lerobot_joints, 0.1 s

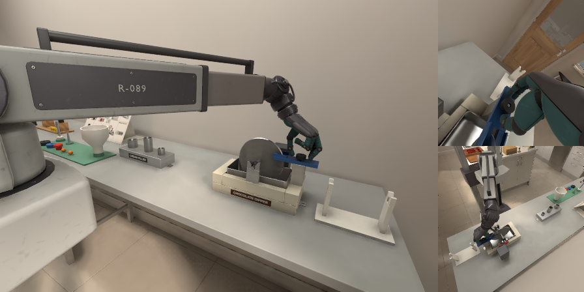R joints 28 89 184 -35 -77 74, 630 -427 181, -1 1 -100, -14 -99 -1, 42, tips 13 19 121, 24 75 123, 7 77 123, -8 29 70, -17 31 62. Torso joints 679. Base. Camera -76 -400 416, 89 34 -31, 36 -93 3
{"j1.pos": 28.5, "j2.pos": 88.6, "j3.pos": 184.0, "j4.pos": -35.1, "j5.pos": -77.3, "j6.pos": 73.9, "grip.pos": 45, "thumb_x.pos": 13.4, "thumb_y.pos": 18.7, "thumb_z.pos": 121.5, "index_x.pos": 24.3, "index_y.pos": 74.8, "index_z.pos": 123.0, "middle_x.pos": 6.7, "middle_y.pos": 77.0, "middle_z.pos": 122.7, "ring_x.pos": -7.9, "ring_y.pos": 29.4, "ring_z.pos": 70.4, "little_x.pos": -17.3, "little_y.pos": 31.0, "little_z.pos": 62.0, "t1.pos": 678.7, "forward.pos": 0.0, "left.pos": 0.0, "turn_left.pos": 0.0}

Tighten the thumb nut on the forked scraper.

{"j1.pos": 31.8, "j2.pos": 88.5, "j3.pos": 143.5, "j4.pos": -25.3, "j5.pos": -60.7, "j6.pos": 45.5, "grip.pos": 44, "thumb_x.pos": 14.2, "thumb_y.pos": 19.2, "thumb_z.pos": 121.8, "index_x.pos": 24.2, "index_y.pos": 75.4, "index_z.pos": 122.9, "middle_x.pos": 6.7, "middle_y.pos": 75.3, "middle_z.pos": 122.8, "ring_x.pos": -8.9, "ring_y.pos": 31.0, "ring_z.pos": 77.1, "little_x.pos": -17.3, "little_y.pos": 32.0, "little_z.pos": 69.8, "t1.pos": 678.7, "forward.pos": 0.0, "left.pos": 0.1, "turn_left.pos": 0.0}
